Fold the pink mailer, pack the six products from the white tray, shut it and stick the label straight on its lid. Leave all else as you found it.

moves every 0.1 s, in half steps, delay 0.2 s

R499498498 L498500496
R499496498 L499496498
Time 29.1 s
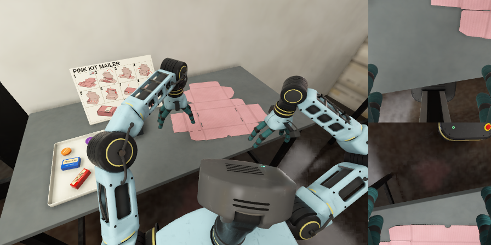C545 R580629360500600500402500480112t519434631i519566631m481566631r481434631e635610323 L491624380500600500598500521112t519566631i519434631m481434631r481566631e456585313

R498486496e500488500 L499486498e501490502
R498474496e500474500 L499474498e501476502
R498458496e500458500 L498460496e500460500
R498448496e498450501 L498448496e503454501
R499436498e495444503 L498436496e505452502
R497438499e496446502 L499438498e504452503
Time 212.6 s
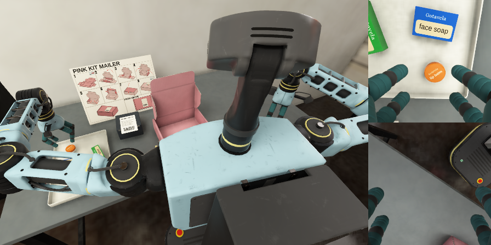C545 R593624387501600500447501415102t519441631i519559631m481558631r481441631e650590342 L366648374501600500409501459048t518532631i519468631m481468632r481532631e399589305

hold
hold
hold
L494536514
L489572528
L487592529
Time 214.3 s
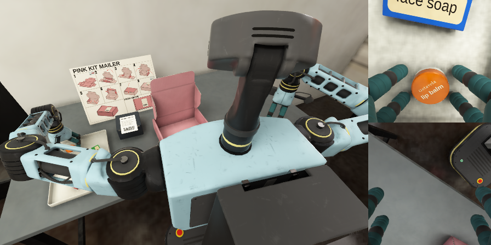C545 R593624387501600500447501415102t519441631i519559631m481558631r481441631e650590342 L364669379500600500409500459047t518532631i519468631m481469631r481532631e400593315

Lt500495500i500505500m500506500r500495500
Lt500495500i500505500r500495500
Lt500495500i500505500m500506500r500495500
Lt500495500i500505500m500506500r500495500
Lt500495500i500505500m500506500r500495500
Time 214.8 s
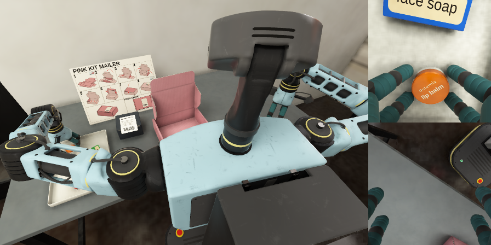C545 R593624387501600500447501415102t519441631i519559631m481558631r481441631e650590342 L364669379500600500409500459034t518525631i519475631m481474631r481524631e400593315

Lt500494500i500505500m500506500r500495500
Lt500494500i500505500m500506500r500495500
Lt500497500i500501500m500506500r500500499
Lt500497499i500505499m500505499r500495499
Lt500492497i500513496m500512496r500488496
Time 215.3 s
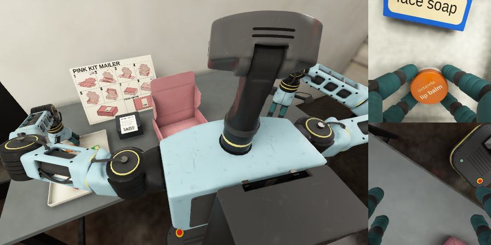C545 R593624387501600500447501415102t519441631i519559631m481558631r481441631e650590342 L364669379500600500409500459026t518520632i519479632m481480632r481520631e400593315

Lt500488495i500520492m500519492r500480492
L499498498t500487495i500521491m500520491r500480492
Re500502500 L499460498i500520492e499482494
L499416498t500489496
L505382497i500519493m500518493
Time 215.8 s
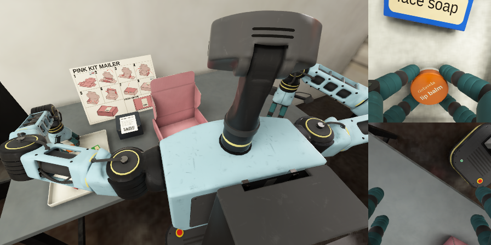C545 R593624388501600500447501415102t519441631i519559631m481558631r481441631e650590342 L364668379500600500409500459021t519518630i519481631m481482630r481518631e400593315

L516376497
L550400498498504501500
L589432499497506499500
L622464498499508498500
L640484499499508498500
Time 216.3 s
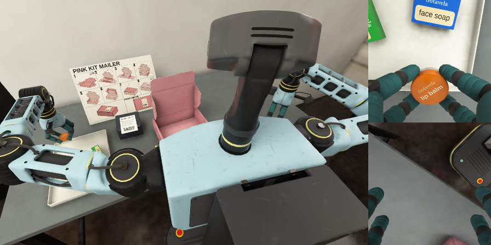C545 R593624387501600500447501415102t519441631i519559631m481558631r481441631e650590342 L371646379499600500408499461020t519518630i519481631m481482630r481518631e399588308

L646496498499510498500
L648500497499510498500
L646500498499510498500
L646500498499510498500
L646500498498510496500e502486523
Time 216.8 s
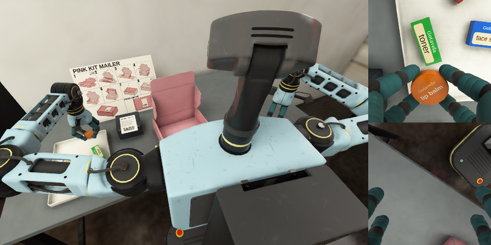C545 R593624387501600500447501415102t519441631i519559631m481558631r481441631e650590342 L402644379498600501406499467020t519518630i519481631m481482630r481518631e399589303

L648500497498508496500
L648498497498508496500
L648500497499510498500
L647500500501510497500
L646500502501510497500e522472587
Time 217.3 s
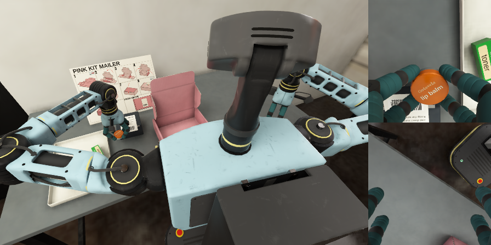C545 R593624387501600500447501415102t519441631i519559631m481558631r481441631e650590342 L434644379498600500404499474020t519518630i519481631m481482630r481518631e400586311

L643500515500508496500e535468603
L640500527499508498500
L637498544499506498500
L634498555501506497500
L628508558
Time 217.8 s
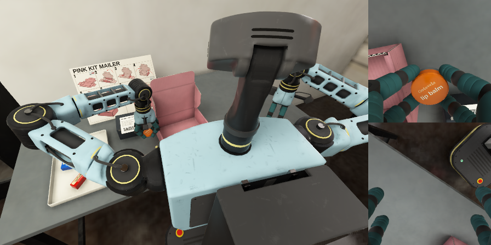C545 R593624387501600500447501415102t519441631i519559631m481558631r481441631e650591342 L465644384498600500402498480020t519518630i519481631m481482630r481518631e408579335

L618524554503500496500t499490497i501519492m501518493r501481492
L585560537503490496500i501519492m501518493r501481492
L546590517503482496500i501519493m501518493r501481493e539532543
L517604503501480497500i501519493m501518493r501481493e521536525
L508600494501486497500i501519492m501518493r501481492e534488524
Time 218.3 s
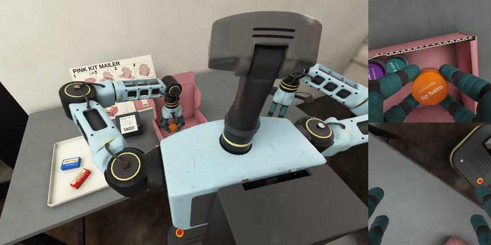C545 R594624388501600500447501415102t519441631i519559631m481558631r481441631e650591342 L487653394499600499403499476020t519518630i519482631m481482630r481518631e424581355

L501578493502492499500i501519493m501518493r501481492e542458522
L498554496i502518493m502518493r502481492e539450516
L495528498i502518493m502518493r502481492e522476509
Li502518493m502518493r502481492e508492503
Li502519493m502518493r502481492
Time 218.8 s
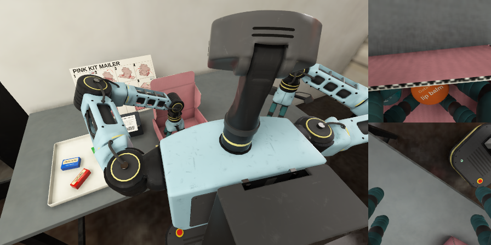C545 R594624387501600500447501415102t519441631i519559631m481558631r481441631e650590342 L488669394499600500405499469020t519518630i519482631m481482630r481518631e431576359

Li502519493m502518493r502481492
Li502519493m502518493r502481492
Li502519492m502518493r502481492
Li502519492m502518493r502481492
Li502519492m502517493r502481491
L498502496i502519492m502517493r502481491
Li502519492m502518493r502481492
Li502519492m502518493r502481492
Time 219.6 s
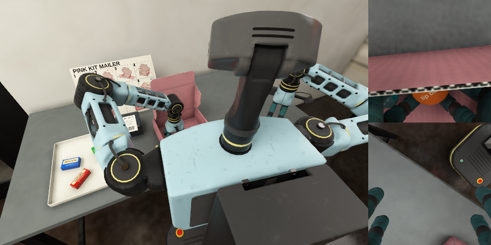C545 R593624387501600500447501415102t519441631i519559631m481558631r481441631e650590342 L488670394499600500405500469020t519518630i519482631m481482630r481518631e431576359

Li502518492m502518493r502481492
Li502518492m502517493r502481492
Li502518492m502517493r502481492
Lt499494498i501511496m501510496r501489496
L499498498t500499500i500501500m500501500r500499500
L499484498t500502500i500498500m500498500r500502500
L499454498t500504500i500496500m500497500r500504500
L498422501t500504500m500497500e490460480
L495394507e487450473
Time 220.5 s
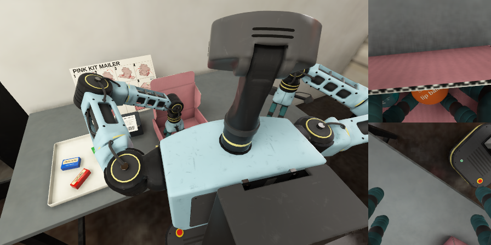C545 R593624388501600500447501415102t519441631i519559631m481558631r481441631e650591342 L488667394500600500405500469026t519521631i519479631m481480631r481521631e431575358

L487390504500512500500m500498500r500502500
L469404495500538500500i500499500m500498500
L442434477498558501500t499501500i500499500m500498500r500502500
L408466454498564501500i500499500m500498500
L383488435498562501500
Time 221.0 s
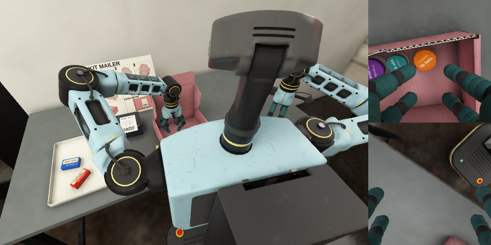C545 R594624388501600500447500415102t519441631i519559631m481558631r481441631e650590342 L483646394500600501401500487031t519523631i519477631m481477631r481523631e425566350

L370498425498560501500t500501500i500499500
L367500427498558501500
L362502436498554501500
L358504447498552501500
L355506453499550503500
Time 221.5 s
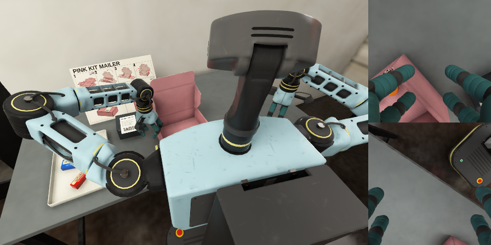C545 R593624387501600500447500415102t519441631i519559631m481558631r481441631e650590342 L455644380501600501405501532033t519525631i519476631m481475631r481524631e404574324

L355506457499550503500
L354506460497548504500
L352506461497548504500
L352506461498548505500
L351506459500548504500
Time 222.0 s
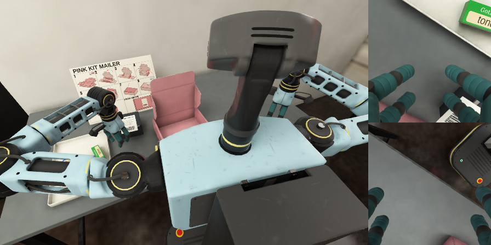C545 R593624387501600500447501415102t519441631i519559631m481558631r481441631e650590342 L423645371502600501424501565033t519525631i519475631m481475631r481524631e399589298

L353504458500548504500
L353504458499546503500
L352504461499548503500
L352504461499548503500
L352504461500548504500
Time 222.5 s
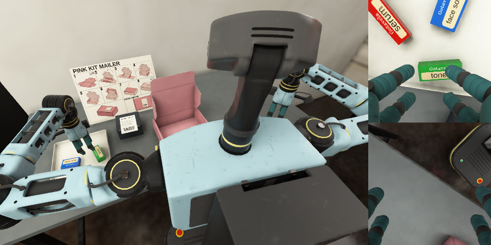C545 R593624387501600500447501415102t519441631i519559631m481558631r481441631e650590342 L391646363502600501452500588033t519525631i519475631m481475631r481524631e401596287

L376504465500540504500
L424502477
L468500489500510504500
hold
hold
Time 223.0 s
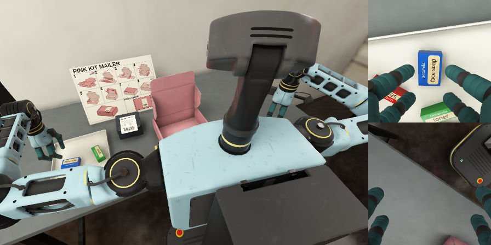C545 R593624387501600500447501415102t519441631i519559631m481558631r481441631e650590342 L368647357501600500475500597033t519525631i519475631m481475631r481524631e400595288

hold
hold
L512520501t500506500i500494500m500494500r500506500
L521540503t500514500i500486500m500486500r500514500
L527556505
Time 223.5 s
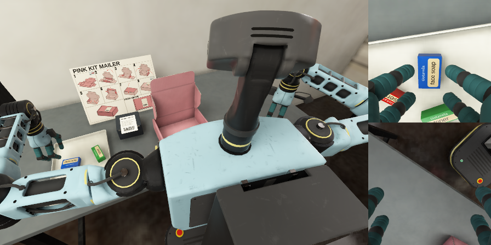C545 R593624387501600500447501415102t519441631i519559631m481558631r481441631e650590342 L368648357500600500475500597035t519526631i519474631m481474631r481525631e400595288

L524558504
L519560502i500496500
L513562500
L508564498
L504560498
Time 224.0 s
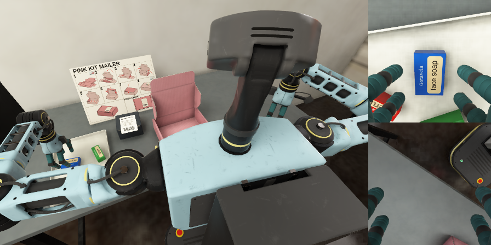C545 R593624387501600500447501415102t519441631i519559631m481558631r481441631e650590342 L373661358500600500475500597061t519539631i519462631m481462631r481538631e400595288

L501540497
hold
L502504499
hold
hold
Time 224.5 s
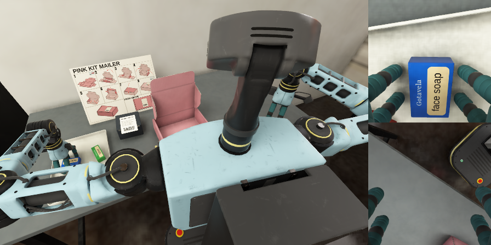C545 R593624387501600500447501415102t519441631i519559631m481558631r481441631e650590342 L373669358500600500475500597061t519539631i519462631m481462631r481538631e400595289

Lt500495500i500505500m500505500r500495500
hold
Lt500495500r500495500
Lt500495500i500505500m500505500r500495500
L499500498t500495500i500505500m500505500r500495500
Lt500495500i500505500m500505500
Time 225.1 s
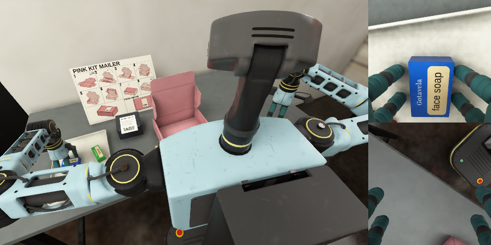C545 R593624387501600500447501415102t519441631i519559631m481558631r481441631e650590342 L373669358500600500475500597053t519533631i519465631m481464631r481534631e400595289

Lt500496500i500505500m500505500r500496500
Lt500495500i500505500m500505500r500495500
Lm500505500
Lt500501500i500499500m500501500r500501500
Lt500496499i500508499m500507499r500493499
Lt500491498i500516497m500515497r500486497
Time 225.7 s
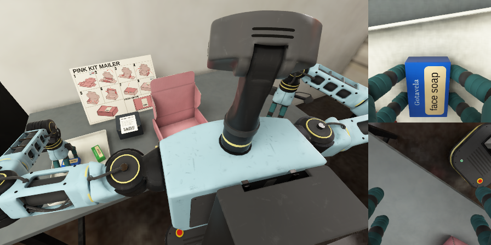C545 R593624387501600500447501415102t519441631i519559631m481558631r481441631e650590342 L373669358500600500475500597042t519527631i519469631m481470631r481528631e400595289

L502494499t500486496i500522494m500521494r500479494
L502456499m500520495
L502412499i500520495
L506378499500498500500t500488497
L519374502500494500500
L557402508498480501500
L596438515497468499500
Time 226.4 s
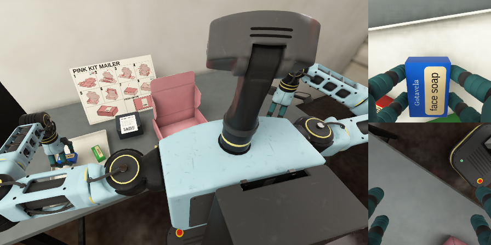C545 R593624387501600500447501415102t519441631i519559631m481558631r481441631e650590342 L373655358500600501475499597040t519526630i519470631m481471631r481526631e401595286

L628470520499458498500
L641488520499452498500
L647496519499450498500
L648498521499450498500
L648498521501452497500
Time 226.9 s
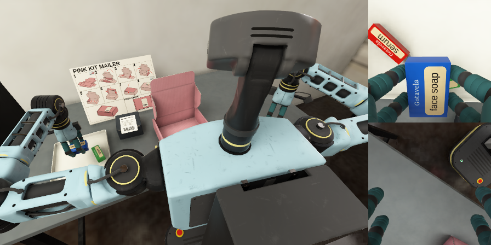C545 R593624387501600500447501415102t519441631i519559631m481558631r481441631e650590342 L396644362499600500449499586040t519526630i519470631m481471631r481526631e401594286

L648498521501452497500
L648498521501450497500
Re500502500 L648498521500450496500e495464585
L648500521500450496500e502452599
Re500498500 L645498523501452497500e511450613
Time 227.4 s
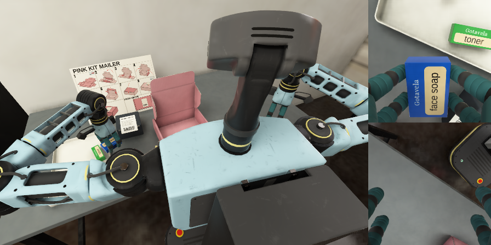C545 R593624387501600500447501415102t519441631i519559631m481558631r481441631e650590342 L429644367498600500421499561040t519526630i519470631m481471631r481526631e399590299

L642498531499452498500e522448627
L641498542501454497500e540450641
L634500559501458497500e558454645
L625500575501462497500e573464640
L619498584501466497500
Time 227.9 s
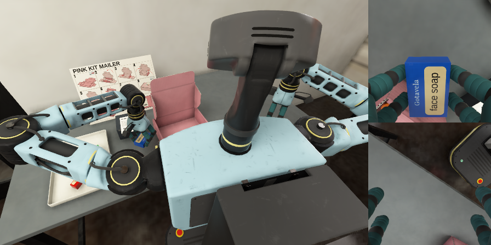C545 R593624387501600500447501415102t519441631i519559631m481558631r481441631e650590342 L460644375498600500404499529040t519526630i519470631m481471631r481526631e405578329

L617498590503466496500
L617498590503466496500
L617498590503466496500
L615500591504466498500
L607506592504466498500
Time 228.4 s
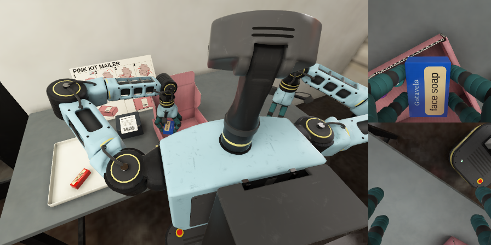C545 R593624388501600500447501415102t519441631i519559631m481558631r481441631e650590342 L486644394499600499400499503040t519526630i519470631m481471631r481526631e427575355

L579530593504460498500
L547556591504458498500
L515582573504458498500
L500594551504466498500
L495584527506478499500
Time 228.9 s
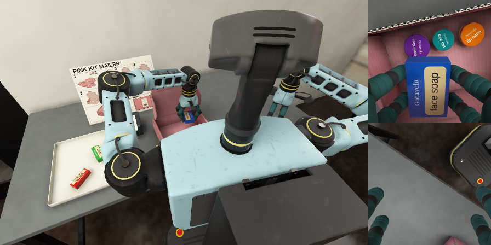C545 R594624388501600500447501415102t519441631i519559631m481558631r481441631e650590342 L505651415499600498404499474040t519526630i519470631m481471631r481526631e448582368

L498568510504488500500
L499552503
L499544498
L499528498
hold
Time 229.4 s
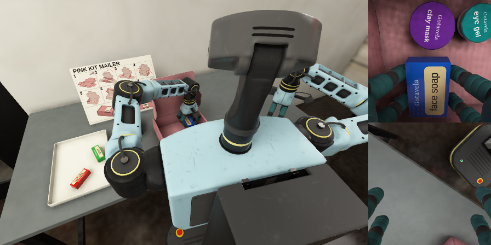C545 R593624387501600500447501415102t519441631i519559631m481558631r481441631e650590342 L505667420499600499408499461040t519526630i519470631m481471631r481526631e452590370

hold
L499500498t500491498i500515497m500515497r500486496
L499492498t500497499i500505499m500505499r500495499
L498466496t500501500i500499500m500499500r500501500
L500436491500504500500t500503500i500497500m500497500r500503500
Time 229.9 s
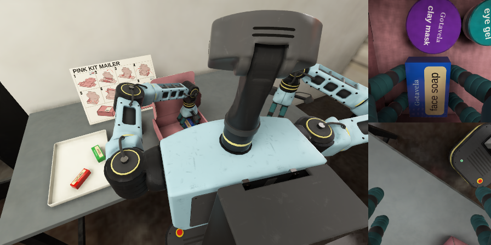C545 R593624387501600500447501415102t519441631i519559631m481558631r481441631e650590342 L505669420500600500408500461040t519526630i519470631m481470631r481527631e452591369

L503408474500516500500t500504500i500496500m500496500r500504500
L501396453500530500500e470436484
L486400431500536500500t500503500i500499500m500499500r500503500
L463414416500538500500
L430444407498532501500t500502500i500501500r500502500
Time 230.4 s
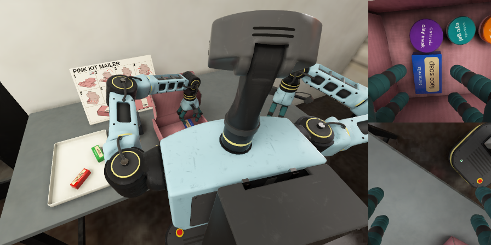C545 R593624387501600500447500415102t519441631i519559631m481558631r481441631e650590342 L505651413500600501403500474049t519531630i519466631m481467631r481531631e446579367

L404472404498526501500
L388492403496520500500
L383498401496518500500
L383498401496518502500
L383498401496518502500
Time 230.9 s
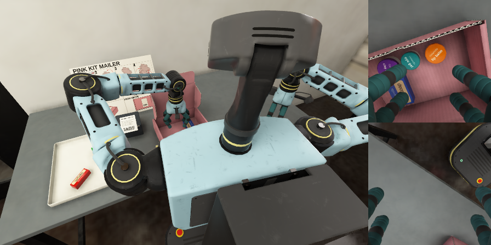C545 R593624388501600500447500415102t519441631i519559631m481558631r481441631e650590342 L485644393501600501400501494050t519533630i519467631m481467631r481533631e422574351

L382498404496518502500
L381500407496518502500
L376502411496516502500
L373504417496516502500
L371504423499514503500
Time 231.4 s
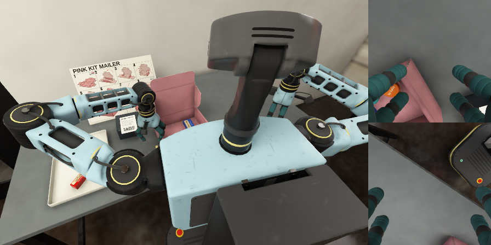C545 R593624387501600500447500415102t519441631i519559631m481558631r481441631e650590342 L459644373501600501400501508050t519533630i519467631m481467631r481533631e402581321

L370506425497514504500
L368506426497514504500
L367506427497514504500e528568362
L367506427497514504500e538564377
L368506426496514502500e544560398
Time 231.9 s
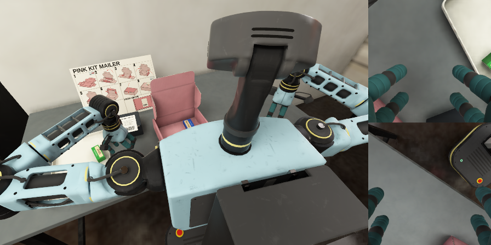C545 R593624387501600500447501415102t519441631i519559631m481558631r481441631e650590342 L430645357501600501402500519050t519533630i519467631m481467631r481533631e401595285

L368506426496514502500
L368506426499512503500
L368506426499512503500
L375506430497512504500
L413504449497510504500
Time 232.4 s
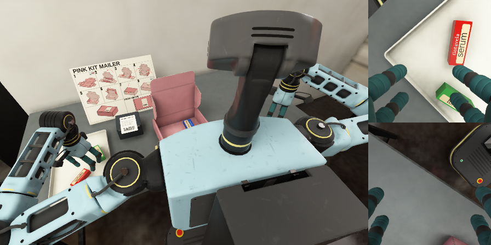C545 R593624387501600500447501415102t519441631i519559631m481558631r481441631e650590342 L401646342501600501404501528050t519533630i519467631m481467631r481533631e411605267

L456502473
hold
hold
hold
hold
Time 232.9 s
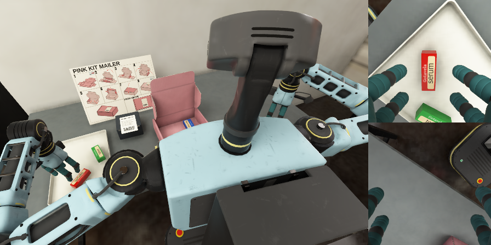C545 R593624387501600500447501415102t519441631i519559631m481558631r481441631e650590342 L389647335500600500405500533050t519533630i519467631m481467631r481533631e412605264

hold
L508538516t500498501i500503500m500503500r500497500
L515574531500502500500t500494500i500510499m500510499r500490499
L515592531t500498500i500504500m500504500r500496500
L510584520t500492499i500511498m500511498r500489498
L504574507t500501501i500498501m500498501r500503501
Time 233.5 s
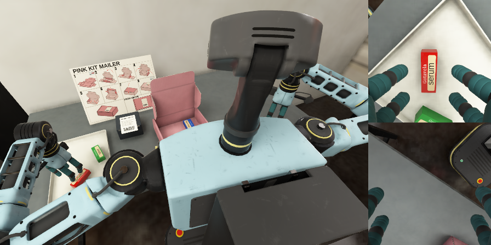C545 R593624387501600500447501415102t519441631i519559631m481558631r481441631e650590342 L391655339500600499406500533042t519529631i519472631m481472631r481528630e411603266

L503564501e497500504
L501542497e502508499
Lt500501500i500497500m500497500e502506499
L502504499r500501500
hold
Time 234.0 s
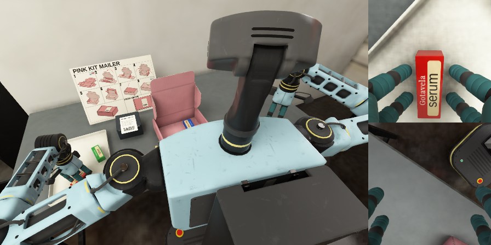C545 R593624387501600500447501415102t519441631i519559631m481558631r481441631e650590342 L392669340500600500406500533042t519530632i519471631m481471631r481529631e410603267

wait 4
L500498500
hold
hold
L502498499t500494500i500505500m500505500r500495500
hold
Lt500494500i500505500m500505500r500495500
Lt500494500i500505500m500505500r500495500
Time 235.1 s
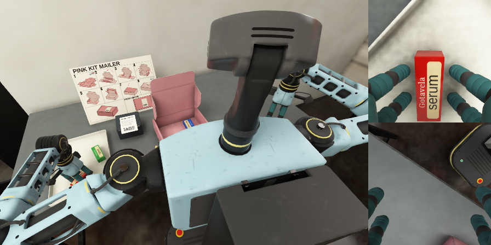C545 R593624387501600500447501415102t519441631i519559631m481558631r481441631e650590342 L392669341500600500406500533038t519527631i519472631m481472631r481528631e410603267

Lt500494500i500505500m500505500r500494500
Lt500494500i500505500m500505500r500494500
Lt500497500i500505500m500505500r500494500
Lt500500499i500500499m500499500r500497500
Lt500494498i500508498m500507498r500493498
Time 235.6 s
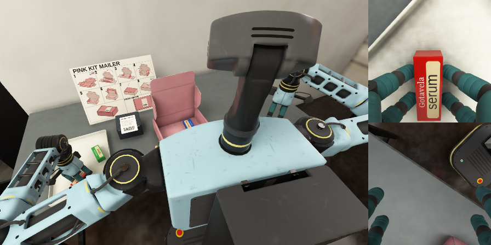C545 R593624387501600500447501415102t519441631i519559631m481558631r481441631e650590342 L392669341500600500406500533025t519519632i519478631m481478631r481520632e410603267

Lt500488496i500516495m500515495r500485494
Lt500485494i500521492m500521492r500480491
Lt500486495i500521492r500481492
L502474499t500487495
L502432499
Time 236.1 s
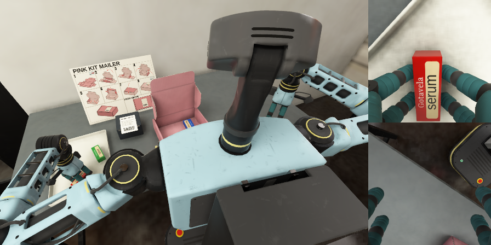C545 R593624387501600500447501415102t519441631i519559631m481558631r481441631e650590342 L392669341500600500406500533022t519517631i519479631m481479631r481518631e410603267

L504394500e503502496
L510376502500498500500e498504505
L537390516500494500500
L575424535500488500500
L610460551499484498500
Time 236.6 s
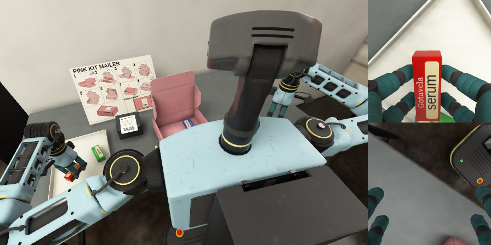C545 R593624387501600500447501415102t519441631i519559631m481558631r481441631e650590342 L394649341500600501405499532022t519517631i519479631m481479631r481518631e410603267

L626484558499482498500
L634496561499480498500e464472576
L636500560499480498500
L636500560501480497500
L636500560501480497500
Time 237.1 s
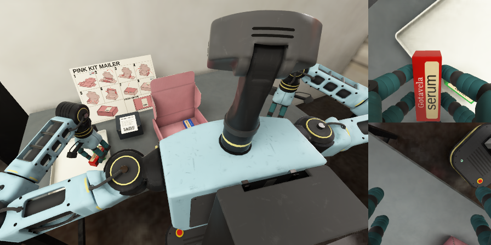C545 R593624387501600500447501415102t519441631i519559631m481558631r481441631e650590342 L420644354498600500402499519022t519517631i519479631m481479631r481518631e403597280

L636500560501480497500
L636500560501480497500
L635498563501480497500e513440654
L632498569501480497500e533440658
L627498578501482497500e552448657
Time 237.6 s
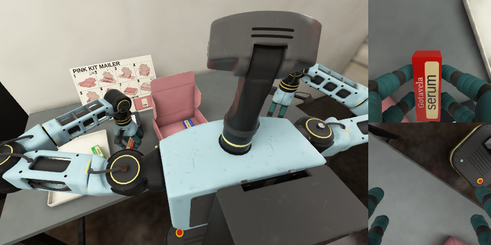C545 R593624388501600500447501415102t519441631i519559631m481558631r481441631e650590342 L450644368498600500400498504022t519517631i519479631m481479631r481518631e400585311

L620500586503484496500e567460646
L615500593503486496500
L612500597503486496500
L610500598503486496500
L611500599503486496500
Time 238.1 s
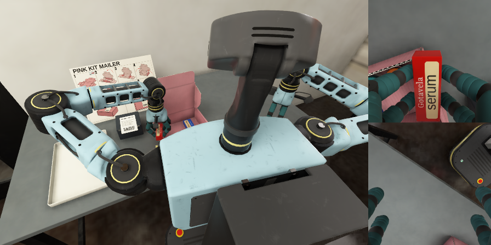C545 R593624388501600500447501415102t519441631i519559631m481558631r481441631e650590342 L476644388498600499400498491022t519517631i519479631m481479631r481518631e415576344

L590516598504480498500
L559542598504470498500
L523570584504464498500
L499590563504464498500
L489590537504472498500
